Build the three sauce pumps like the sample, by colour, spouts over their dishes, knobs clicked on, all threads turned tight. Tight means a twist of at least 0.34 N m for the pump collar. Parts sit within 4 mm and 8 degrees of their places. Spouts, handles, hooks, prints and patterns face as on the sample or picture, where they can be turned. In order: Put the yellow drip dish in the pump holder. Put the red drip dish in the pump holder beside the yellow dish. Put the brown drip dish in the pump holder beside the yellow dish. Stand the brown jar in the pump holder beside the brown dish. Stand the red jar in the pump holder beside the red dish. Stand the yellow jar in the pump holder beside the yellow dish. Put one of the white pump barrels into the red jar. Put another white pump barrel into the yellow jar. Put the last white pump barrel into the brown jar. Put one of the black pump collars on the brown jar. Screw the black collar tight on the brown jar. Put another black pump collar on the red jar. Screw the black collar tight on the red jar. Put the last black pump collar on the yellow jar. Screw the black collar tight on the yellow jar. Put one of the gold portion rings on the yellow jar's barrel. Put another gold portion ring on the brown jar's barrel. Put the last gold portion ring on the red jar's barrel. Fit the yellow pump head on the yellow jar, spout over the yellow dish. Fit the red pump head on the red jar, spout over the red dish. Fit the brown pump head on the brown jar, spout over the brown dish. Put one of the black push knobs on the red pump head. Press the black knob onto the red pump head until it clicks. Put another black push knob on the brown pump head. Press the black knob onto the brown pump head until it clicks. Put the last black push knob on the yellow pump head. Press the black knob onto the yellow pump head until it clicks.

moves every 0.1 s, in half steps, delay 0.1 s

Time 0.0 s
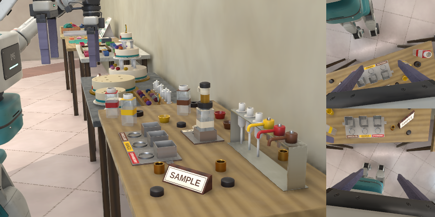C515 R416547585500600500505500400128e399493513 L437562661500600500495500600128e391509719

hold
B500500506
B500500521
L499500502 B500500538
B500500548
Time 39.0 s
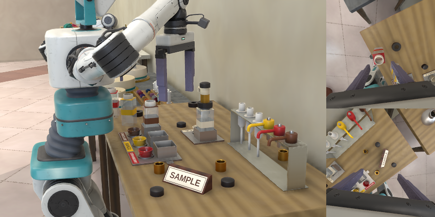C515 R510571557500600500443500418128e475533497 L442595739499598482600500495078e374559748

hold
hold
L502524501e488486493
L502550501e472472484
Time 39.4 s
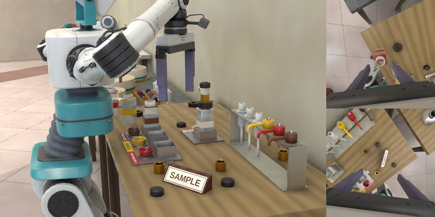C515 R510571557500600500443500418128e475533497 L441596739499598482600500494078e373558747

L499564502e475474483
L499566502e480484486
L500560500e487494490
L500546500
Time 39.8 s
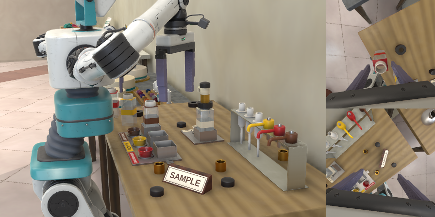C515 R510571557500600500443500418128e475533497 L441609740498598482600501494078e368553744

L500524500
hold
L500500500
L500500500501500498472
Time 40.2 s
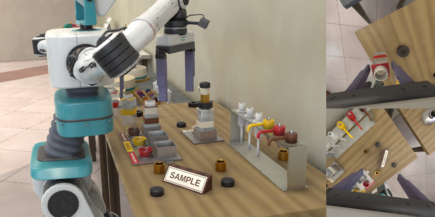C515 R510571557500600500443500418128e475533497 L441615740499598482600500494078e368553743

hold
hold
hold
hold
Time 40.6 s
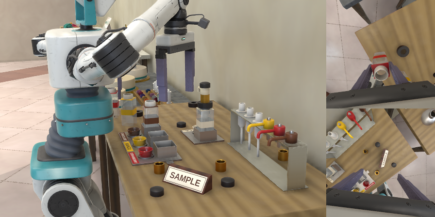C515 R510571557500600500443500418128e475533497 L441616740499599483600500494055e367553743

hold
L500500500500500500492
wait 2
L500474500
L503446499
L507418492e517486515
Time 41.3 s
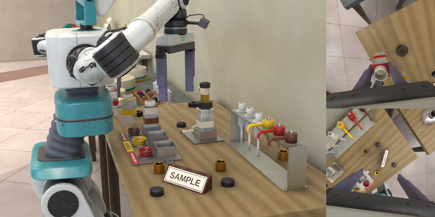C515 R510571557500600500443500418128e475533497 L441612740499599483600500494055e367553743

Re498500499 L512398484499498502500e523462520
L520392470e532444524
L532396454499498502500e547440530
L547410437499496502500e566456542
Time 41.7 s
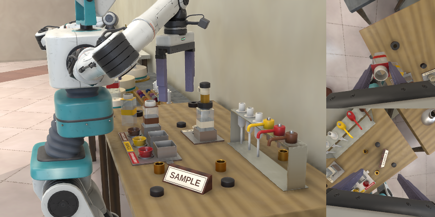C515 R510571557500600500443500418128e475533497 L445589735499599483600500495055e372545747

L558428423497494501500
L563454417498494499500
L564474415498494499500
Re498500499 L566486409497494501500e681550536
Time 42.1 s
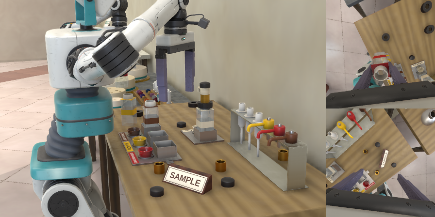C515 R510571557500600500443500418128e475533497 L457576718500599484600500500055e394543758

Re500500500 L570494402497494501500e678526510
Re500500500 L570498397498492499500e655490490
L566500393498492499500e628466476
L561500390498494499500e615454466
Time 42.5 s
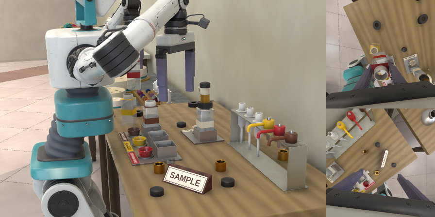C515 R510571557500600500443500418128e475532497 L472574696500599484600501505055e433548761

L558500390498494499500e611456454
L555500388497492498500e606464442
L550500385497492498500e604472431
L543500384498492499500e599474419
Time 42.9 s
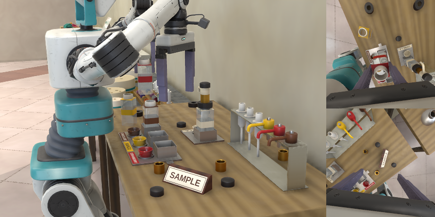C515 R510571557500600500443500418128e475532497 L484574671501599484600501510055e459539750

L540500382498492499500e587470412
L536500380497494498500
L535500379497494498500
L532508379496492500500
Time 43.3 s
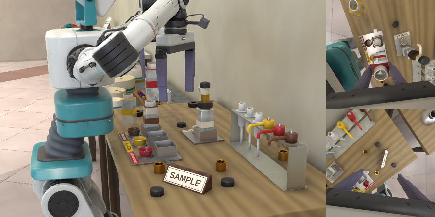C515 R510571557500600500443500418128e475532497 L492574645502599484599500515055e480532730

L529518380496492500500
L528534386497494498500
L527554395497494498500e530510411
L522574416e526536429
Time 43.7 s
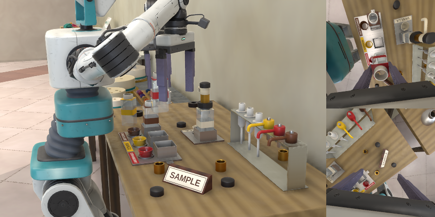C515 R510571557500600500443500418128e475532497 L498580620503599484598500520055e491530706

L516586442498496499500
L510578467
L505560487
L502534497
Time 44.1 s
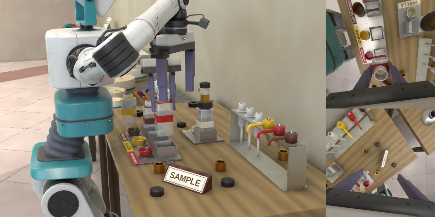C515 R510571557500600500443500418128e475532497 L501597608504599485597500522055e495537694

L502512501497500501500
hold
L500498500
hold
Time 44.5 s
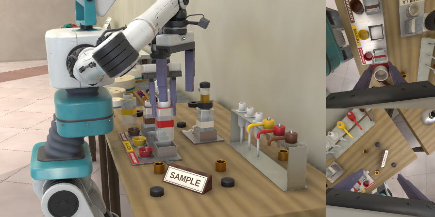C515 R510571557500600500443500418128e475532497 L501600608503599483597500522055e495540695

hold
L500514500
L500528500
L500532500
L500530500
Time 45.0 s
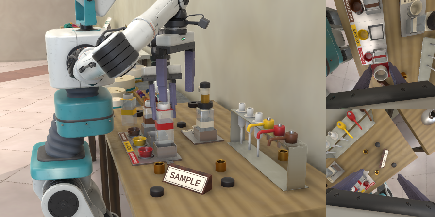C515 R510571557500600500443500418128e475532497 L501603608503599483597500522055e495542695

L500534500
L500538500
L500534500
L500524500
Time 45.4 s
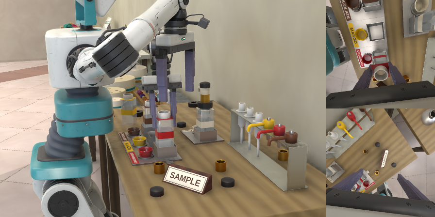C515 R510571557500600500443500418128e475532497 L501612608503599483597500522055e496547695

L500512500
L500502500
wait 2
L500502500500500500515
hold
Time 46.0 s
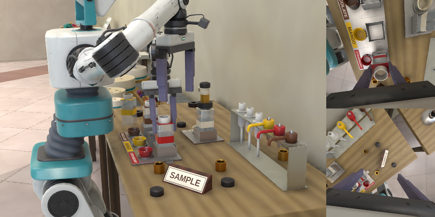C515 R510571557500600500443500418128e475532497 L501614608504599483597500522055e496548695

hold
hold
hold
hold
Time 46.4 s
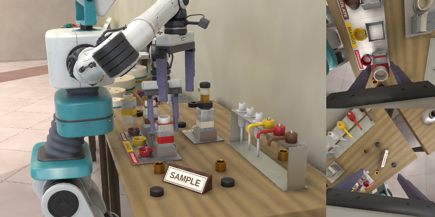C515 R510571557500600500443500418128e475532497 L501614608503599483597500522070e496548695

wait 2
L500474500
L499444502500500500508
L496416511500502500500
L489404526498504499500e490448529
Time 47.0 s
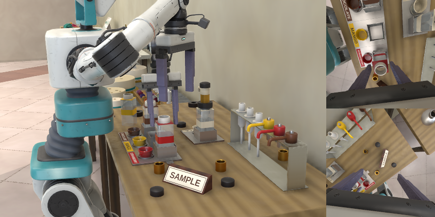C515 R510571557500600500443500418128e475532497 L500606609504598483598500522071e496545695

L474426564497510498500
L461456600496514500500
L455476615495516501500
L453488619495518501500
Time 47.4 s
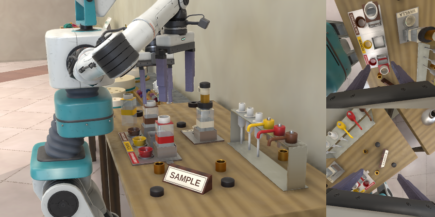C515 R510571557500600501443500418128e475533497 L494591625503598479599500514078e491538709

L450494619495518501500
L450498619495518501500e411526619
L452500620497518501500e395526614
L451500622496518502500e375528605
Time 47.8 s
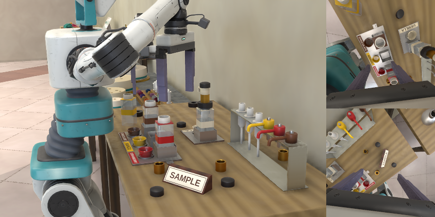C515 R510571557500600501443501418128e475533497 L484590651501597474600499501078e476544737

L451502622496518502500e357524592
L450504619496518502500
L450506619496518502500
L452508620496518502500
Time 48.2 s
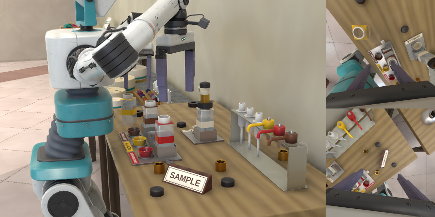C515 R510571557500600501443500418128e475533497 L474590678497595470599499487078e444549758

L453514614495518504500
L458518603496516502500
L469524575499512502500
L481526544499506502500
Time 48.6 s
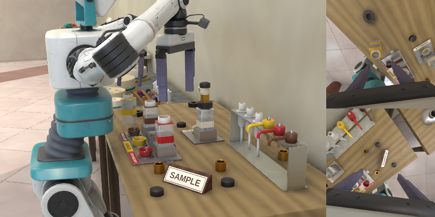C515 R510571557500600501443500418128e475533497 L464593702493594467597499475078e410549762

L492518521
L498508508502500501500
hold
L500500500
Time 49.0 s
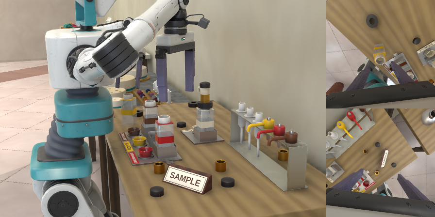C515 R510571557500600500443500418128e475533497 L463596706491594467596500473078e403548761

L500504500
L500524500
L500546500
L500562500
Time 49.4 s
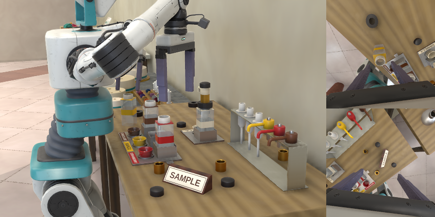C515 R510571557500600500443500418128e475533497 L463599706491594467596500473078e402548761

L500568500
L500560500
L500546500
L500524500
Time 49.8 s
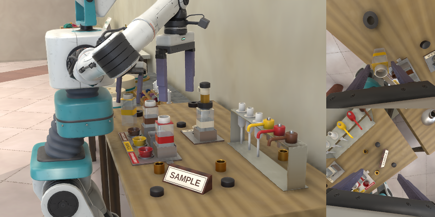C515 R510571557500600500443500418128e475533497 L463614706491594467596500473078e401548760

hold
hold
L500500500500500500472
hold
hold
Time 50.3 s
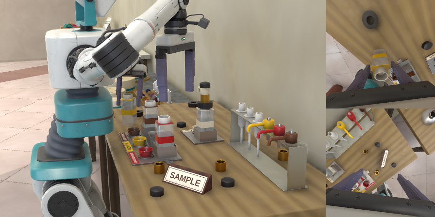C515 R510571557500600500443500418128e475533497 L463615706491594467596500473078e401548760

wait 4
L500500500500500500492
hold
hold
L502476501
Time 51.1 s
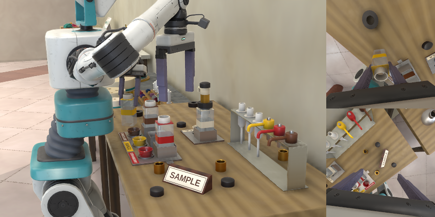C515 R510571557500600500443500418128e475533497 L463615706491594467596500473055e401548760

L501448498
L503418490500498500500
L508398482
L516392470499494502500
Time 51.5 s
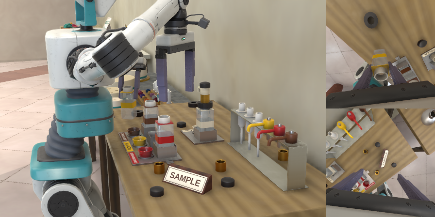C515 R510571557500600500443500418128e475533497 L463601704492594467597500474055e405548761

L521396452499490502500e585502509
Re498498499 L531410432499486502500e611492505
L539426414498484499500
L547448402498480499500
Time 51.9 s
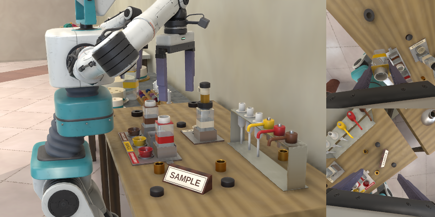C515 R510571557500600500443500418128e474532497 L468582695494594467598500481055e421548762

L549468394497478501500
L551486391497478501500
L552500389498476499500e613472446
L551512391498476499500e599474443
